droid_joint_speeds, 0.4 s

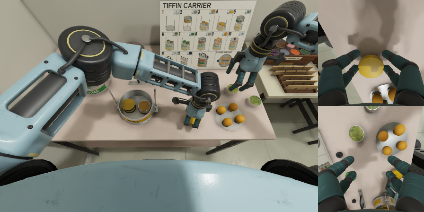R joints 105 67 -107 111 -86 85 48, 443 -298 160, 0 0 -100, -100 10 0, 65, tips 19 -41 131, 19 41 131, -19 41 131, -19 -40 131. L joints 90 -13 -112 82 -88 68 81, 336 -139 39, 0 0 -100, 97 -24 0, 42, tips 18 29 131, 19 -29 131, -19 -35 132, -19 35 132. Torso joints 676. Base. Head 0 63. Camera 117 -3 575, 45 0 -89, 0 -100 0

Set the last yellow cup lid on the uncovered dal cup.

[0.00, 0.00, 0.00, 0.00, 0.00, 0.00, 0.00, 0.41, 0.000, 0.000, 0.000, 0.000, 0.000, 0.000, 0.000, 0.000, 0.000, 0.000, 0.000, 0.000, 0.31, 0.46, 0.08, 1.06, -0.07, 0.00, 0.65, 0.62, 0.000, 0.000, 0.000, 0.000, 0.000, 0.000, 0.000, 0.008, -0.003, 0.000, -0.010, -0.003, 0.000, 0.000, 0.000, 0.000, 0.00, 0.00]
